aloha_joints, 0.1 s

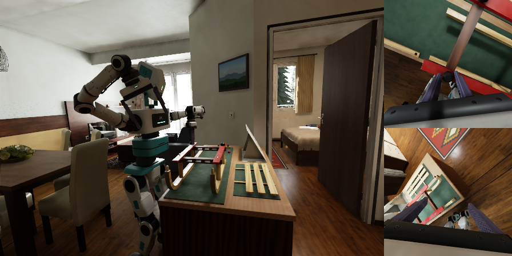R joints -5 115 32 80 -49 100 -129, 407 -435 445, 26 32 -91, -60 -69 -42, 128. L joints 99 46 -86 131 -78 94 -53, 316 156 199, 0 0 -100, 66 -75 -1, 41. Torso joints 390. Base. Camera 900 -1071 504, -42 90 -14, 91 42 -5
[1.732, 0.811, -1.496, 2.293, -1.355, 1.643, -0.923, 0.32, -0.087, 2.000, 0.565, 1.399, -0.864, 1.754, -2.252, 1.00, 0.390, 0.000, 0.000, 0.000]

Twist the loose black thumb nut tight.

[1.746, 0.812, -1.511, 2.293, -1.350, 1.631, -0.456, 0.32, -0.087, 2.000, 0.565, 1.398, -0.864, 1.754, -2.252, 1.00, 0.390, 0.000, 0.000, 0.000]
